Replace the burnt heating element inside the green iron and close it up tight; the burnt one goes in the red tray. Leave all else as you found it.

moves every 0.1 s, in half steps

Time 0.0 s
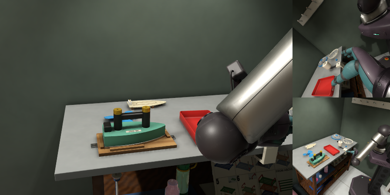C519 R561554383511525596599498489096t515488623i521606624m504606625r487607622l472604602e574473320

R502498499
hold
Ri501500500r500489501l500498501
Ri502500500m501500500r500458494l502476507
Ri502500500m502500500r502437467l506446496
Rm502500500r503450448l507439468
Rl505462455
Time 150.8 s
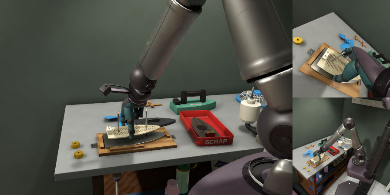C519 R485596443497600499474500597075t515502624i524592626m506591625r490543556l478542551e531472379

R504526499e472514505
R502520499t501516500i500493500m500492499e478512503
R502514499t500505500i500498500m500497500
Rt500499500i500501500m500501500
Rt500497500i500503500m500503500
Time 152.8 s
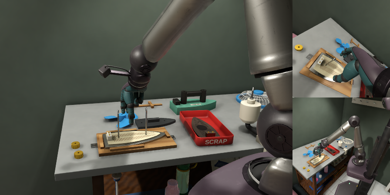C519 R485580444496600501474498597072t515504624i524590625m507592625r490540566l479539560e541467375

R515416514516502510500t500512500i500488500m500488500
R525434532520502511500t500512500i500489500m500488500
R540460561519500507500t500511500i500488500m500488500
R553480584516500503500t500510500i500488500m500488500
R564492606512502498500t500509500i500490500m500489500
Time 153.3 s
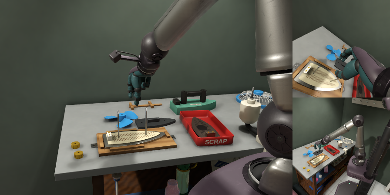C519 R491570454492599513475486596037t515520624i524572626m507573625r490540566l479539560e547465369

R570498616507502496500t500507500m500495500
R573504620506502492500t500503500i500497500m500496500
R572514616504502492500t500499500m500499500
R561538600500502492500t501505499i500496499m500496499r500500499l500501499
R548562581495502489500t500501500i500499500m500499500r499500500l500501500
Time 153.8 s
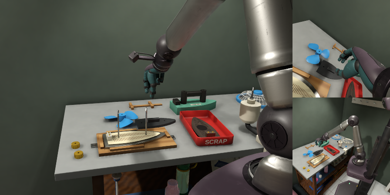C519 R504573477497599515476485596025t515526624i524566625m507566625r490540565l478539559e546469382

R531584553490502487500t500501500i500501500r500500501
R516592531483502486500r500500501e495546585
R507582515481500487500i500501500m500501500e509542577
R502560508482500491500e522536564
R503534501487500493500e517522541
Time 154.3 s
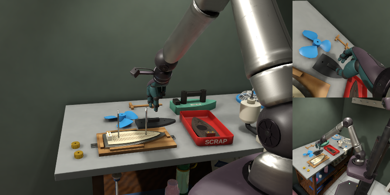C519 R507589483506600503476498597026t515526624i524567625m507567625r490540566l478540560e546477398

hold
R501504497
hold
hold
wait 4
R499512498
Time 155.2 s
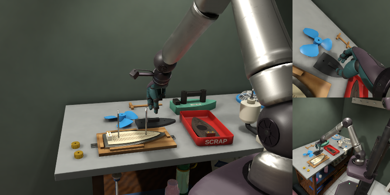C519 R508591483507600501476500597026t515526624i524567625m507567625r490540566l478540560e547478401

R499526498
R497544497500502500500
R497550497t500505500i500495500m500495500
R499546496
R501536497t500505500i500495500m500495500
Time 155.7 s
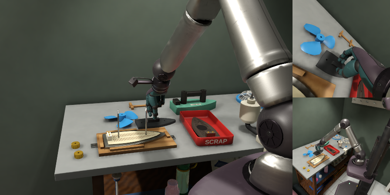C519 R507598482507600501477500597022t515528624i524565625m507565625r490540566l478540560e541482402

R502520499t500504500i500495500m500495500
R502510499t500504500i500495500m500495500
Rt500504500i500495500m500495500
Rt500501500i500499500m500499500
Rt501509497i499496498m499496498r500500498l501500499
Rt502518493i498492496m499492495r500500497l501500497
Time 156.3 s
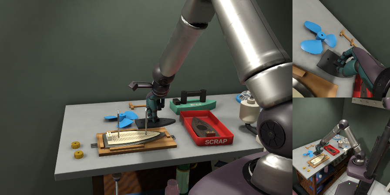C519 R507601482507600502477500597011t515533625i524559626m507559626r490540566l479540560e538483403

Rt502524490i498488495m499489494r500500497
Rt502522491r500500497l501500497
Rm499489495r500500497
Rr500500497l500500498
R501492497r500500497l500500498
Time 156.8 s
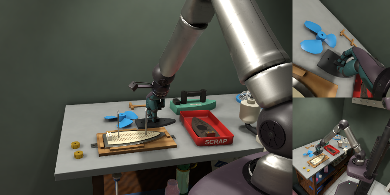C519 R507601482507600502477500597008t515535624i524558625m506559625r490540561l479540555e538483403

R501476497
R502448499r500501497l500501498
R503414501
R501386497
R497362490501498502500r500501498l500501498
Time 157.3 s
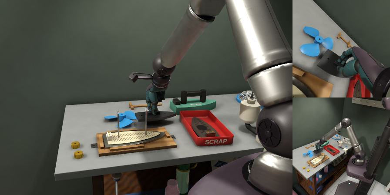C519 R507591482507600501477500597009t515535624i524559625m506559625r490541558l479541553e546478400

R490362474e569454445
R478374450
R464406423r499502499
R449436398
R442464382500498500500
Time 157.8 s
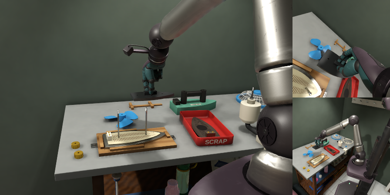C519 R503570474507600502476500597009t515535624i524559625m506559625r490542556l478542551e554469386

R439482372
R444490379
R450494392
R461498416
R473504441498498501500
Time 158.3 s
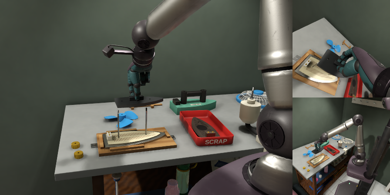C519 R490567449506600502475499597009t515535624i524559625m506559625r490543556l478542551e552465374

R485504465
R495502483
hold
R501496497
R502496499500500500500
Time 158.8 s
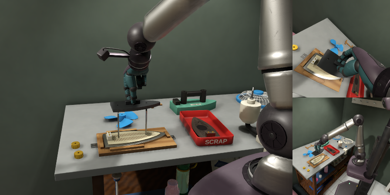C519 R488569444506600502474500597009t515535624i524559625m506559625r490543556l478542551e551465373

hold
hold
R502494499
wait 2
R502496499503500501500
R502498499
R503500497503500501500
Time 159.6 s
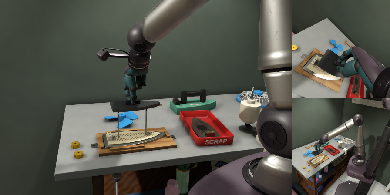C519 R488569445506600502474499597009t515535624i524559625m506559625r490543556l478542551e551465373

R503500497503500501500
R501502497503500501500
R502502499
R502504499
R504506499
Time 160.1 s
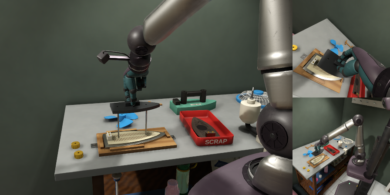C519 R488570445506600504474498597009t515535624i524559625m506559625r490543556l478542551e550465373

R504506499
R504506499
R502502499
R502500499
hold
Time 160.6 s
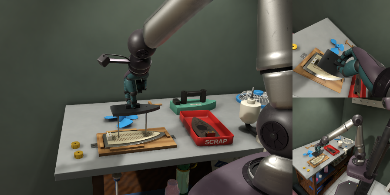C519 R488572444506600503474498597009t515535624i524559625m506559625r490543556l478542551e549465374

hold
hold
R502506499
R502518499e493506517
R502536499e485510526
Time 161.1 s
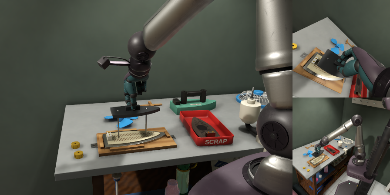C519 R488574445506600504474498597009t515535624i524559625m506559625r490543556l478542551e549466375

R502548499e476514531
R504560499e466518532
R503564497e460522531
R503564497503500501500e459524530
R501558497
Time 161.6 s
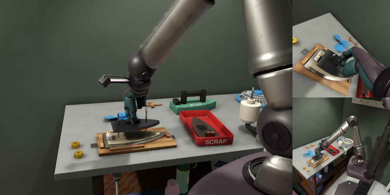C519 R488587445506600504475498597009t515535624i524559625m506559625r490543556l478542551e543469381

R502548499
R502536499
R504524499
R503520497t501516494i498491497m500491496
R504512499t500506498i499497499m500497499
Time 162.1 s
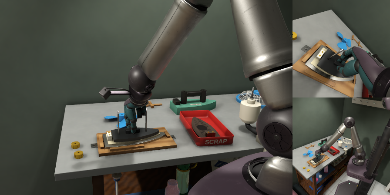C519 R488595444505600504474497597009t515535624i524559625m506559625r490543556l478542551e537472385

R502508499t500499500i500501500m500501500
Rt500497500i500503500m499503500
Rt500496500i500505500m500505500
Rt500494500i500507500m500507500r500498504l500499504
Rt500493500i500505500r500499504l500499503
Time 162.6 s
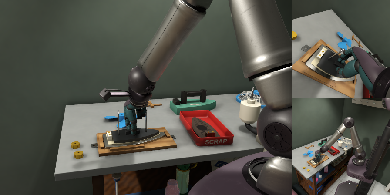C519 R488595445505600505475497597021t515530624i524565625m506565625r490542558l478541553e536473385

R504500499t500493501m500503500r500498507l501498506
Rl500499503
R504490499t501496501r500500504l500500503
R504476499r500500502l500500502
R502450499t500499500r500500502
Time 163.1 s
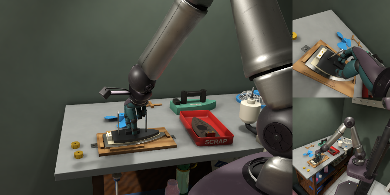C519 R488594445505600504475497597028t515524625i524567625m506567625r490541564l478540558e537472385

R502420499t500502500
R508398506503500501500t500497500i500506500m500505500r500500502l501500501
R515388514506500505500t500497500
R534398534509500508500
R553418555512500511500
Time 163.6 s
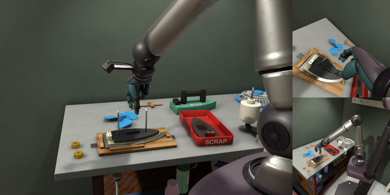C519 R491574448503600508475493596036t515521625i524572625m506572625r490541566l479540559e548466375

R572446576514500510500
R585472593516500510500
R592488601515500508500
R595496604512500505500
R596498606509500501500e512512545
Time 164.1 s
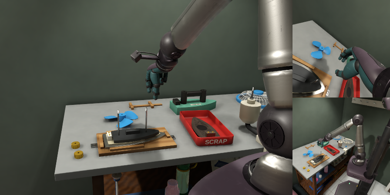C519 R508569468497598517475483595036t515521625i524573625m506572625r490541566l479540559e552465375

R597500608e526516557
R597498610e551522568
R597498610502500499500e576528577
R597496610e596534581
R597496610499500498500
